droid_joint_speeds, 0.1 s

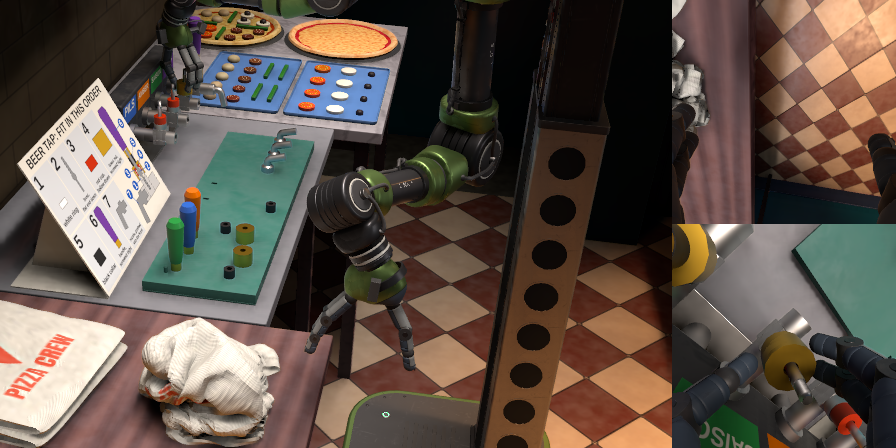R joints 12 42 46 -11 -63 -156, 701 -365 128, -19 12 -97, -81 54 23, 39, tips 0 -29 145, 12 28 146, -12 28 147. L joints 60 -13 115 -36 -110 -66, 183 516 103, 10 17 -98, -100 -1 -10, 126, tips 0 75 145, 12 -74 147, -12 -74 147. Torso joints 749. Base. Camera 107 1697 994, 9 -86 -50, -99 -14 6

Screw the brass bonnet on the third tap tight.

[0.00, 0.00, 0.00, 0.00, 0.00, 0.00, 0.69, 0.000, 0.020, 0.000, 0.000, -0.026, 0.000, 0.000, -0.019, 0.001, 0.00, 0.00, 0.00, 0.00, 0.00, 0.00, 0.00, 0.000, 0.000, 0.000, 0.000, 0.000, 0.000, 0.000, 0.000, 0.000, 0.000, 0.000, 0.000, 0.00]
